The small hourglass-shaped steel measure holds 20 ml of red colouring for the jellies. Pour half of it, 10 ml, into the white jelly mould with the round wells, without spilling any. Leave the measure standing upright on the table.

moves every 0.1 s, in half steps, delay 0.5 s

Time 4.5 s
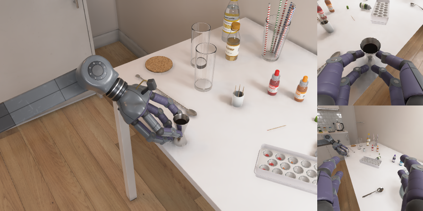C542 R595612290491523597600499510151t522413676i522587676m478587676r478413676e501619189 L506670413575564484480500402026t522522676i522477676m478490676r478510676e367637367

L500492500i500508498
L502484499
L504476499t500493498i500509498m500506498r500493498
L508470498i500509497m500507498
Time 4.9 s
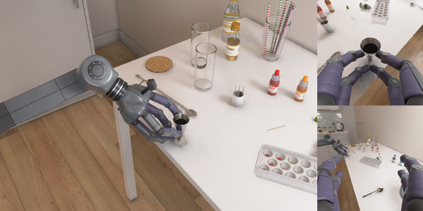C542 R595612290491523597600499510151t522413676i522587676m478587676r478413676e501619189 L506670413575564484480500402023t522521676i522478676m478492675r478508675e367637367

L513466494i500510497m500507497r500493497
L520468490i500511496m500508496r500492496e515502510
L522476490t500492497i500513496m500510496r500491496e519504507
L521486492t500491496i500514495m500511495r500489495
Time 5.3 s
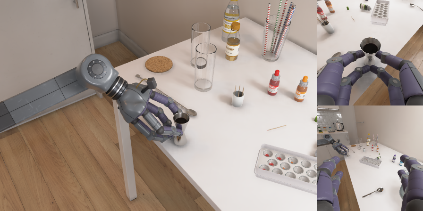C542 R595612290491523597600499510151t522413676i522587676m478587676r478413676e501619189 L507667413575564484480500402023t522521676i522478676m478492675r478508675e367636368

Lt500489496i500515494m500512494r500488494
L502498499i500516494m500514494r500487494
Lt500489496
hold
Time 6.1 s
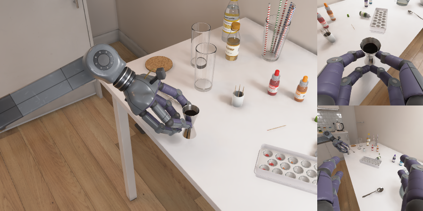C542 R595612290491523597600499510151t522413676i522587676m478587676r478413676e501619189 L512660411575564484480500402022t522520676i522479676m478493675r478507675e371636371

L519498494501504502500
L542496488502508506500
L565492479501512510500e567498539
L580490475502514514500e590494545
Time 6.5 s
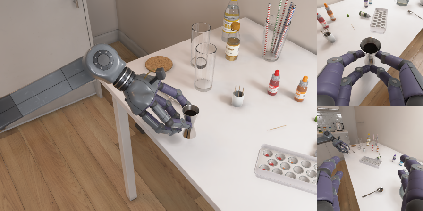C542 R595612290491523597600499510151t522413676i522587676m478587676r478413676e501619189 L512660411575564484480500402022t522520676i522479676m478493675r478507675e371636371

L587486471503516518500e604488549
L589484470506516521500e613480546
L590484472507516523500e619472538
L587486471507516523500e621464532
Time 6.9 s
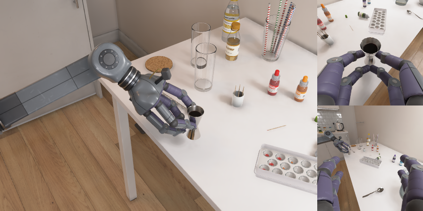C542 R595612290491523597600499510151t522413676i522587676m478587676r478413676e501619189 L518659409573566482476500403022t522520676i522479676m478493675r478507675e379636376

L578488473509516524500e617458524
L568490476512516526500e611454518
L551492483510514522500
L534494488509512518500
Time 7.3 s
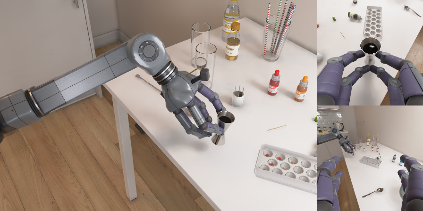C542 R595612290491523597600499510151t522413676i522587676m478587676r478413676e501619189 L537657402560576476464498407022t522520676i522479676m478493675r478507675e403632386

L519496493506508515500
L509498495505506511500
L503504497508502512500
L500506500509500516500
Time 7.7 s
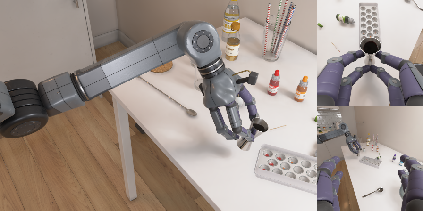C542 R595613290491523597600499510151t522413676i522587676m478587676r478413676e501619189 L553655397541588475453497412022t522520676i522479676m478493675r478507675e427622390

L498508501509500516500
L500506500509500516500
L501508498507500517500
L502506499509500516500
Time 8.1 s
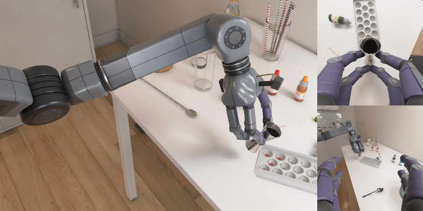C542 R595612290491523597600499510151t522413676i522587676m478587676r478413676e501619189 L556655395529593477448496414022t522520676i522479676m478493675r478507675e435617390

L500506500508500514500e526472503
L500506500508500514500
L500506500506500515500e526470503
L501506498506500515500
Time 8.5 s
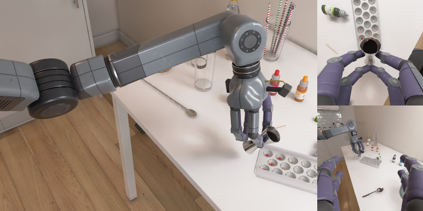C542 R595612290491523597600499510151t522413676i522587676m478587676r478413676e501619189 L556657395517597484449495414022t522520676i522479676m478493675r478507675e442612390

L502504499508500512500e527472499
L502506499508500512500
L500506500506500513500e526472497
L501506498505500511500
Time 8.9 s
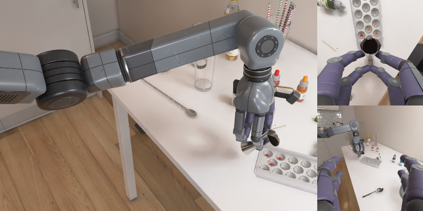C542 R595612290491523597600499510151t522413676i522587676m478587676r478413676e501619189 L555659396506599490450494414022t522520676i522479676m478493675r478507675e447606391

L502504499505500511500
L502504499505500511500e526472490
L502502499505500509500
L502502499505500509500
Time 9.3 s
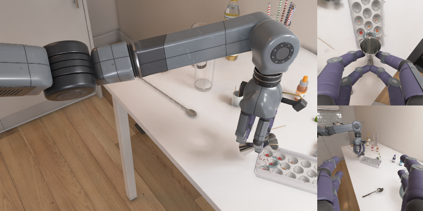C542 R595612290491523597600499510151t522413676i522587676m478587676r478413676e501619189 L556661395496600495450493413022t522520676i522479676m478493675r478507675e453600390

L501502498505500509500
L502498499504500507500
L502498499504500505500
hold
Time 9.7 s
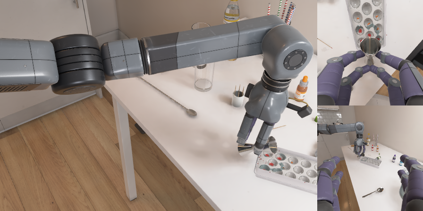C542 R595612290491523597600499510151t522413676i522587676m478587676r478413676e501619189 L556662396487599499451493413022t522520676i522479676m478493675r478507675e459595388

hold
L498500501
hold
hold
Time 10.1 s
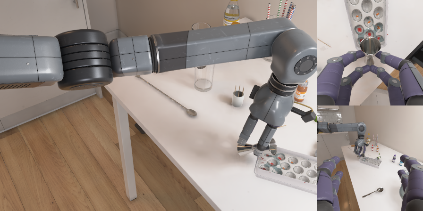C542 R595612290491523597600499510151t522413676i522587676m478587676r478413676e501619189 L556662395481598502452492413022t522520676i522479676m478493675r478507675e463591384

hold
L500498500499500496500e495498510
L498494501492500486500e464514533
L493490504486500473500
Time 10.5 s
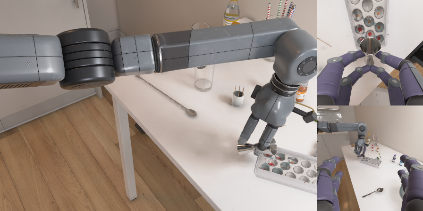C542 R595612290491523597600499510151t522413676i522587676m478587676r478413676e501619189 L556662396480598502452492413022t522520676i522479676m478493675r478507675e463592384

L491488507482500468500
L493484504482500466500
L496482501482500466500
L496484501482500468500
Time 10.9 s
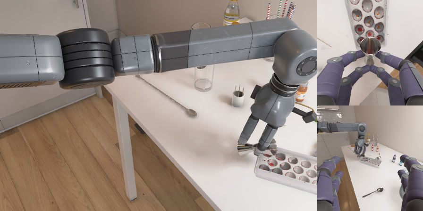C542 R595612290491523597600499510151t522413676i522587676m478587676r478413676e501619189 L556662395483598502451493413022t522520676i522479676m478493675r478507675e460592387

L498482501482500468500
L498484501482500466500
L491492505484496467500
L481498507485492469500
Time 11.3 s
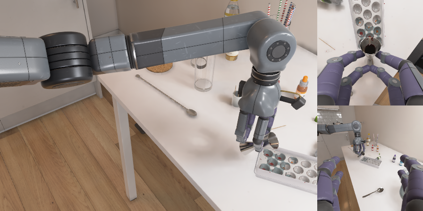C542 R595612290491523597600499510151t522413676i522587676m478587676r478413676e501619189 L556659396507599489450494414022t522520676i522479676m478493675r478507675e443602397

L477500509486490473500
L476502509488492474500
L479504508490494480500
L483504505494496485500
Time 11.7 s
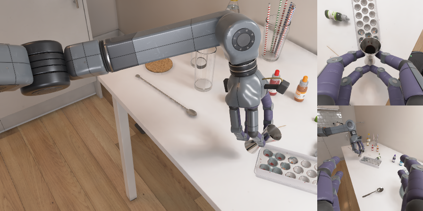C542 R595612290491523597600499510151t522413676i522587676m478587676r478413676e501619189 L556655395531592477449496414022t522520676i522479676m478493675r478507675e429610401

L490500503
hold
hold
hold
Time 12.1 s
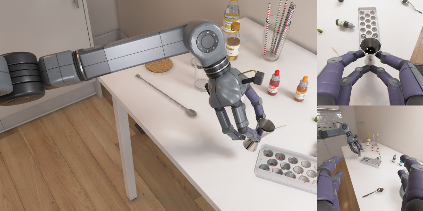C542 R595612290491523597600499510151t522413676i522587676m478587676r478413676e501619189 L552655397550582472454498411022t522520676i522479676m478493675r478507675e413617401

L500500500
hold
hold
hold
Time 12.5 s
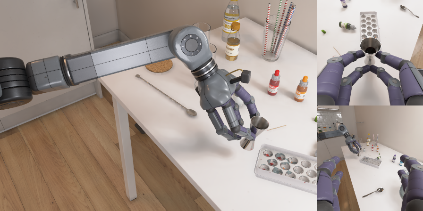C542 R595612290491523597600499510151t522413676i522587676m478587676r478413676e501619189 L550655398555579471455499411022t522520676i522479676m478493675r478507675e410618401

hold
hold
hold
hold
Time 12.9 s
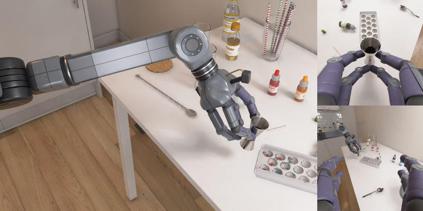C542 R595612290491523597600499510151t522413676i522587676m478587676r478413676e501619189 L550655398554579471455499411022t522520676i522479676m478493675r478507675e410618401

hold
hold
hold
hold
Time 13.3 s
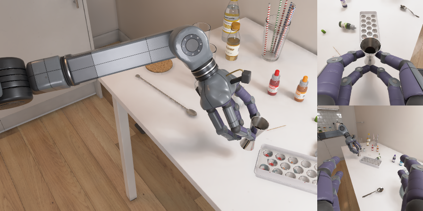C542 R595612290491523597600499510151t522413676i522587676m478587676r478413676e501619189 L550655398554579471455499411022t522520676i522479676m478493675r478507675e410618401

hold
hold
hold
hold
